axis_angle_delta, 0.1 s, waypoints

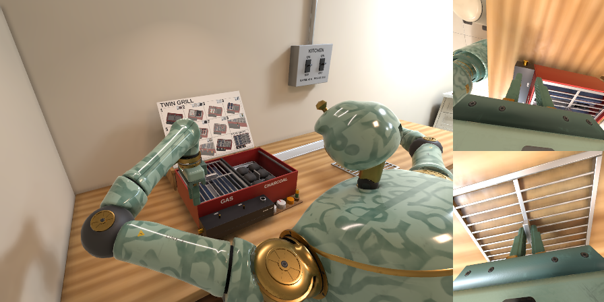R 512 -646 24, 0 0 -100, 0 100 0, 12. L 473 268 177, 0 -1 -100, 100 -1 0, 28. Base. Camera -93 429 606, 81 -40 -43, -46 -89 -4

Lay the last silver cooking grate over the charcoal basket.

right position: 0.1 0.0 6.7; rotation: 0.77 0.55 -0.31 0.3; gripper: 0.0
left position: 0.0 0.0 0.0
base: 0.0 0.0 0.0
